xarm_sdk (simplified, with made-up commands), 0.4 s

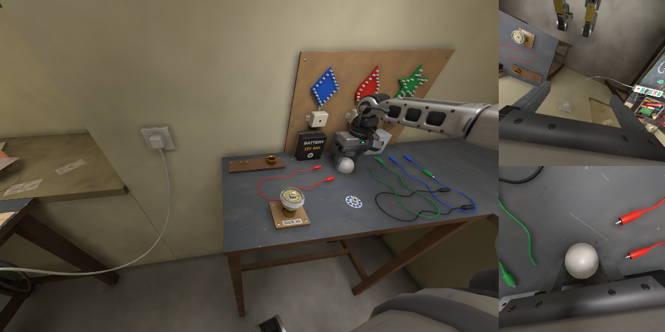R 434 -506 866, 0 0 -100, 19 98 0, 58. L 382 131 1285, 0 0 -100, 0 100 0, 110. Base. Head -20 40. Camera 120 -29 1242, 72 -26 -64, -34 -94 0
right.set_servo_cartesian([434.2, -505.8, 866.3, 179.8, 0.1, 168.9])
right.set_gripper_position(447)
left.set_servo_cartesian([381.7, 131.5, 1284.6, -180.0, 0.0, -179.9])
left.set_gripper_position(850)
base.move(0.0, 0.0, 0.0)
head.move(-20.0, 40.0)

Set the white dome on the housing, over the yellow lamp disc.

right.set_servo_cartesian([434.1, -505.8, 870.2, 179.8, 0.1, 168.9])
right.set_gripper_position(398)
left.set_servo_cartesian([381.4, 131.4, 1284.5, -180.0, 0.0, -179.9])
head.move(-19.9, 39.9)
